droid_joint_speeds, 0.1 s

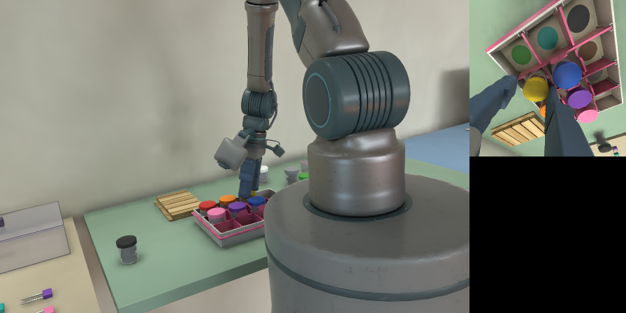R joints 15 42 120 41 21 -93, 493 -61 63, 9 22 -97, -63 77 12, 53. Torso joints 207. Base. Camera -435 483 482, 84 -47 -28, -51 -85 -10

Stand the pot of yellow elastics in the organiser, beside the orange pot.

[-0.02, -0.15, 0.05, -0.15, 0.07, 0.18, 0.41, 0.000, 0.000, 0.000, 0.00]
